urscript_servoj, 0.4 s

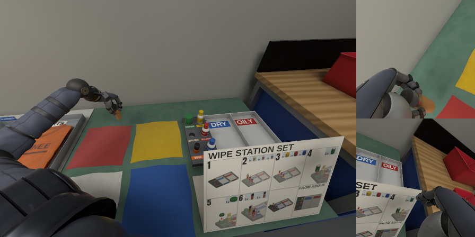R joints 110 78 -69 134 -90 95 -125, 390 -290 332, 0 0 -100, 100 0 0, 96, tips 15 -12 123, 21 106 124, 4 106 125, -13 107 122, -28 104 102. L joints -16 72 26 99 69 -65 8, 471 556 114, -1 0 -100, -99 -12 0, 22, tips 15 -29 124, 25 -66 125, 6 -66 125, -10 -42 56, -22 -41 51. Torso joints 670. Base. Head 24 44. Camera 125 34 566, 66 29 -69, 41 -91 0
servoj([1.9229, 1.3676, -1.2090, 2.3303, -1.5622, 1.6655, -2.1893]) # right
rq_move(0) # right
set_thumb([0.015, -0.012, 0.123]) # right
set_index([0.021, 0.106, 0.124]) # right
set_middle([0.004, 0.106, 0.125]) # right
set_ring([-0.013, 0.107, 0.122]) # right
set_little([-0.028, 0.104, 0.102]) # right
servoj([-0.2770, 1.2485, 0.4558, 1.7222, 1.1989, -1.1364, 0.1323]) # left
rq_move(196) # left
set_thumb([0.015, -0.029, 0.124]) # left
set_index([0.025, -0.066, 0.125]) # left
set_middle([0.006, -0.066, 0.125]) # left
set_ring([-0.010, -0.042, 0.056]) # left
set_little([-0.022, -0.041, 0.051]) # left
set_torso([0.670])
set_base([0.000, 0.000, 0.0000])
set_head([0.4188, 0.7666])

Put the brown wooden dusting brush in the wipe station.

servoj([1.9224, 1.3689, -1.2092, 2.3305, -1.5625, 1.6642, -2.1899]) # right
servoj([-0.1823, 1.3262, 0.2426, 1.9396, 1.0917, -1.1247, 0.4634]) # left
rq_move(235) # left
set_thumb([0.016, -0.046, 0.119]) # left
set_index([0.023, -0.057, 0.122]) # left
set_middle([0.006, -0.059, 0.122]) # left
set_little([-0.021, -0.041, 0.051]) # left
set_base([0.000, 0.000, 0.0001])
set_head([0.4170, 0.7669])
